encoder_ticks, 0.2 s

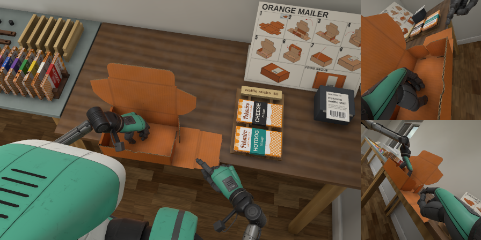R joints -23 18 23 118 93 -56 -74, 388 -249 790, 43 40 -81, 60 55 58, 0, tips 33 79 94, 28 110 122, 5 40 64, -10 38 59, -22 38 54. L joints 36 27 -45 104 38 -67 0, 481 18 778, 0 1 -100, -67 74 1, 19, tips 15 -29 125, 21 -63 125, 4 -64 125, -12 -64 121, -27 -67 109. Torso joints 230. Base. Camera -77 -252 1890, 51 11 -85, 20 -98 -1
1786,2253,2304,3387,3109,1414,1206,0,33,79,94,28,110,122,5,40,64,-10,38,59,-22,38,54,2454,2350,1534,3233,2484,1282,2050,19,15,-29,125,21,-63,125,4,-64,125,-12,-64,121,-27,-67,109,230,0,0,2048

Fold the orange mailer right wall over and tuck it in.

1785,2253,2305,3389,3109,1414,1206,0,33,78,94,28,110,121,5,40,64,-10,38,59,-22,38,54,2450,2353,1536,3237,2483,1290,2049,18,16,-31,125,21,-63,125,4,-64,125,-12,-64,121,-27,-66,109,230,0,0,2048
